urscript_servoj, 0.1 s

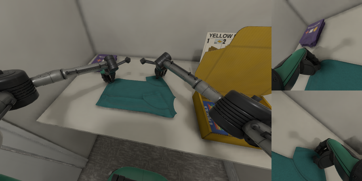R joints 76 2 -68 46 30 -62 51, 704 -11 14, 2 -1 -100, 100 -7 2, 9, tips 17 40 120, 21 62 123, 4 66 124, -13 66 122, -28 68 110. L joints 82 45 -87 86 40 -80 94, 620 288 16, 2 2 -100, -70 -71 -3, 0, tips 17 -42 124, 21 -55 127, 4 -50 124, -12 -47 122, -27 -49 109. Torso joints 221. Base. Head 11 39. Camera 148 17 470, 66 15 -74, 20 -98 -3
servoj([1.3195, 0.0415, -1.1793, 0.8017, 0.5289, -1.0825, 0.8867]) # right
rq_move(230) # right
set_thumb([0.017, 0.040, 0.120]) # right
set_index([0.021, 0.062, 0.123]) # right
set_middle([0.004, 0.066, 0.124]) # right
set_ring([-0.013, 0.066, 0.122]) # right
set_little([-0.028, 0.068, 0.110]) # right
servoj([1.4266, 0.7936, -1.5253, 1.4935, 0.6899, -1.3889, 1.6331]) # left
rq_move(255) # left
set_thumb([0.017, -0.042, 0.124]) # left
set_index([0.021, -0.055, 0.127]) # left
set_middle([0.004, -0.050, 0.124]) # left
set_ring([-0.012, -0.047, 0.122]) # left
set_little([-0.027, -0.049, 0.109]) # left
set_torso([0.221])
set_base([0.000, 0.000, 0.0000])
set_head([0.1998, 0.6792])

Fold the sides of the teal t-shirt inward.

servoj([1.3168, 0.0395, -1.1792, 0.7966, 0.5330, -1.0849, 0.8822]) # right
rq_move(247) # right
set_thumb([0.016, 0.043, 0.120]) # right
set_index([0.021, 0.059, 0.122]) # right
set_middle([0.004, 0.062, 0.124]) # right
set_ring([-0.013, 0.062, 0.122]) # right
set_little([-0.028, 0.064, 0.110]) # right
servoj([1.4243, 0.7910, -1.5268, 1.4873, 0.6917, -1.3865, 1.6314]) # left
set_thumb([0.017, -0.059, 0.117]) # left
set_index([0.020, -0.041, 0.122]) # left
set_middle([0.004, -0.048, 0.123]) # left
set_base([0.000, 0.000, -0.0002])
